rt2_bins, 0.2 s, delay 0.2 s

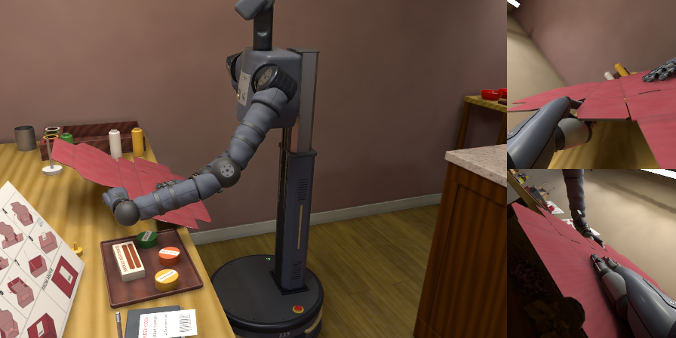R 408 7 721, 67 32 -67, 45 54 71, 31, tips 57 104 74, 27 144 96, 4 154 101, -18 146 97, -40 123 86. L 593 166 817, 13 -65 -75, -14 74 -66, 0, tips 32 -78 95, 28 -105 125, 5 -40 64, -10 -38 59, -22 -38 54. Base. Camera 554 1522 1480, -28 -88 -37, -96 29 2

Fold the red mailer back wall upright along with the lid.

0 122 127 129 127 151 129 178 128 128 128 128 128 128 128 128 128 128 128 128 128 128 127 126 127 124 130 129 125 255 128 128 128 129 128 127 128 128 128 128 128 128 128 128 128 128 128 128
